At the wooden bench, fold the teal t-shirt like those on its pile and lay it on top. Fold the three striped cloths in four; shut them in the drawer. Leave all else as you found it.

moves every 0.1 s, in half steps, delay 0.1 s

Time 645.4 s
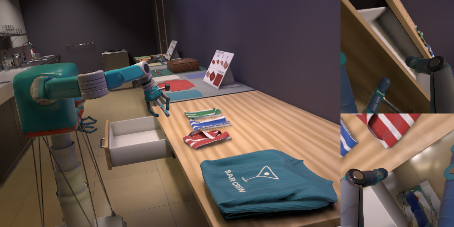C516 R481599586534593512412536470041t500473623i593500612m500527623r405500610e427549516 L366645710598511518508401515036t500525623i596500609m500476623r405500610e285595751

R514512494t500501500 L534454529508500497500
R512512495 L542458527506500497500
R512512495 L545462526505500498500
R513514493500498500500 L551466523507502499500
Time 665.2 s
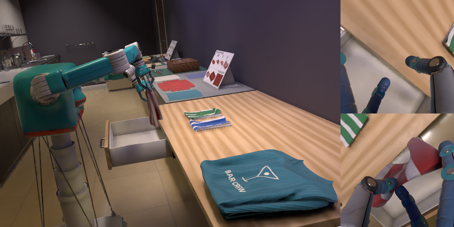C516 R462584658527596505405527482000t500492621i575500622m500505619r425500622e438538583 L458616726552585509583447516036t500525623i596500609m500476623r405500610e375579767

R474528536
R476532533
R480540525
R483544518
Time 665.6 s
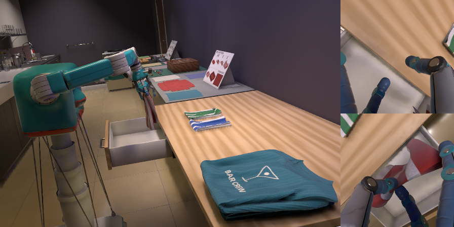C516 R456592667527596505405527482000t500492621i575500622m500505619r425500622e437541591 L458616726552585509583447516036t500525623i596500609m500476623r405500610e375579767

R488548510
R492550503
R494552499
R494552499
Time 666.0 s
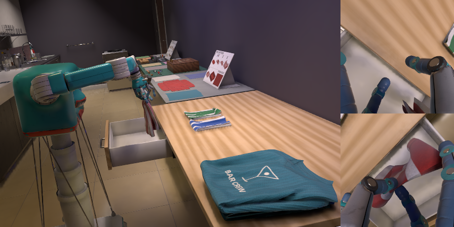C516 R455603669527596505405527483000t500492621i575500622m500505619r425500622e436547593 L458616726552585509583447516036t500525623i596500609m500476623r405500610e375579767

R496552500
R496550498
R496546498
R498540499
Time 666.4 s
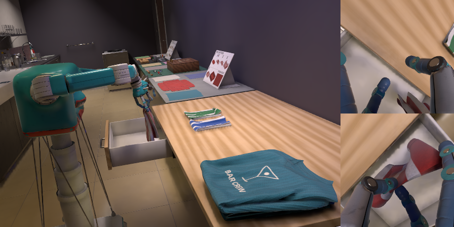C516 R454614669527596505405527482000t500492621i575500622m500505619r425500622e437554594 L458616726552585509583447516036t500525623i596500609m500476623r405500610e375579767

R498530499
R497520501
hold
R498500499
